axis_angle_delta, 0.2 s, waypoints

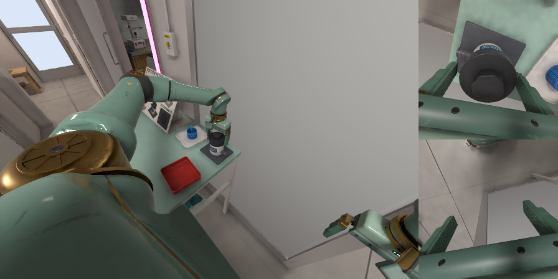R 395 -115 166, 0 0 -100, 0 100 0, 110. L 476 427 98, 0 0 -100, -15 99 0, 97. Base. Head 49 43. Camera 105 62 578, 48 55 -68, 75 -66 0

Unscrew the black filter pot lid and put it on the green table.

right position: 0.0 0.0 0.0
left position: 0.1 0.0 0.0; rotation: 0.05 0.88 -0.47 0.1
base: 0.0 0.0 0.0
